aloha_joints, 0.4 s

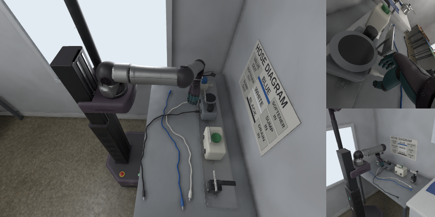R joints 2 92 61 71 92 -99 -14, 518 165 68, -4 0 -100, -13 -99 1, 52, tips 15 12 124, 21 79 126, 4 79 126, -12 80 122, -28 80 110. Torso joints 854. Base. Camera 365 -591 975, -6 60 -80, 100 5 -4
[0.027, 1.598, 1.067, 1.245, 1.597, -1.727, -0.245, 0.54, 0.015, 0.012, 0.124, 0.021, 0.079, 0.126, 0.004, 0.079, 0.126, -0.012, 0.080, 0.122, -0.028, 0.080, 0.110, 0.854, 0.000, 0.000, 0.000]

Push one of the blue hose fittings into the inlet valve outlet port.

[0.039, 1.508, 1.093, 1.506, 1.543, -1.732, -0.256, 0.53, 0.015, 0.014, 0.124, 0.021, 0.080, 0.126, 0.004, 0.080, 0.125, -0.012, 0.079, 0.121, -0.028, 0.082, 0.110, 0.853, 0.000, 0.000, 0.000]
